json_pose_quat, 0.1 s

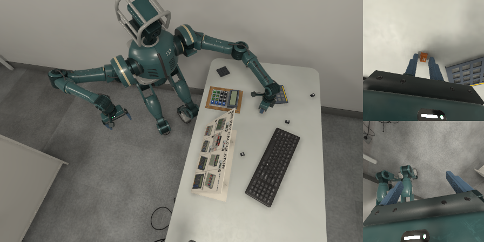R 277 -365 186, 0 0 -100, 0 -100 0, 110. L 578 433 25, 0 0 -100, -46 89 0, 28. Base. Camera 942 -200 1134, -45 13 -88, 48 87 -12
{"right": {"position": [0.277, -0.365, 0.186], "rotation": [0.000, -1.000, 0.000, -0.001], "gripper": 0.110}, "left": {"position": [0.578, 0.433, 0.025], "rotation": [0.001, -0.237, 0.972, 0.000], "gripper": 0.028}, "base": [0.000, 0.000, 0.000]}

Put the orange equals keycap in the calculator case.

{"left": {"position": [0.578, 0.433, 0.023], "gripper": 0.012}}
